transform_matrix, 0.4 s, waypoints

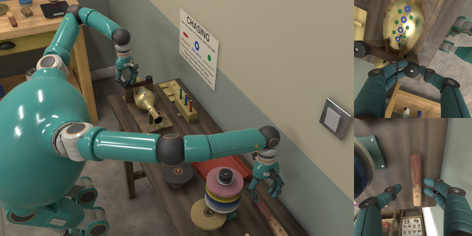R 610 -572 99, 0 -19 -98, 100 -7 1, 46, tips 0 -32 145, 12 31 146, -12 31 147. L 400 209 127, 2 0 -100, -94 -35 -2, 21, tips 0 19 144, 12 -18 146, -12 -21 146. Base. Camera 3 -1144 1092, 33 69 -64, 90 -43 1
right matrix: 0.071 0.997 -0.001 0.610 0.980 -0.070 -0.188 -0.572 -0.188 0.013 -0.982 0.099; gripper: 0.046; thumb: 0.000 -0.032 0.145; index: 0.012 0.031 0.146; middle: -0.012 0.031 0.147
left matrix: 0.348 -0.937 0.016 0.400 -0.938 -0.348 0.001 0.209 0.005 -0.015 -1.000 0.127; gripper: 0.021; thumb: 0.000 0.019 0.144; index: 0.012 -0.018 0.146; middle: -0.012 -0.021 0.146
base: 0.000 0.000 0.000

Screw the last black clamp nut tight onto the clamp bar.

right matrix: 0.071 0.997 -0.001 0.610 0.980 -0.070 -0.189 -0.572 -0.188 0.013 -0.982 0.099; thumb: 0.000 -0.033 0.145; index: 0.012 0.031 0.147
left matrix: -0.088 -0.996 0.008 0.399 -0.996 0.088 -0.003 0.211 0.002 -0.008 -1.000 0.127; gripper: 0.006; thumb: 0.000 -0.010 0.129; index: 0.012 0.004 0.136; middle: -0.012 0.005 0.135
